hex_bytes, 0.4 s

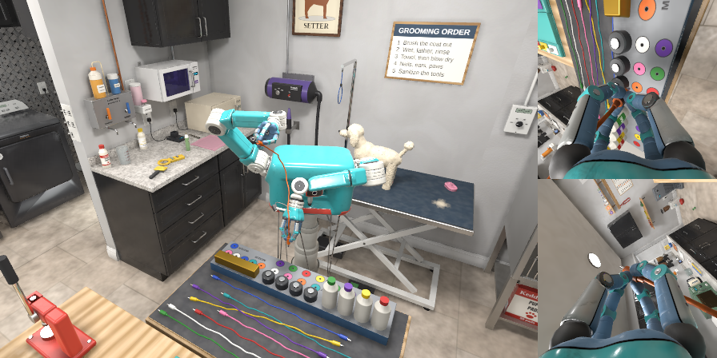R -33 417 1033, -31 1 -95, 93 22 -30, 2, tips 0 0 121, 13 0 123, 0 15 123, -6 0 125. L 74 820 992, -21 85 -48, -38 38 84, 4, tips 0 2 122, 12 0 121, 0 -16 122, -6 0 122. Base. Camera 1923, 0 48 88, 100 1 0

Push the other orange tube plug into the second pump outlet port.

B108118189A5B19B15FFF8008008007F47DA7F28008008008008008006D774D8C57477D28B6FFF80080080080080080D800800800800800800800800800
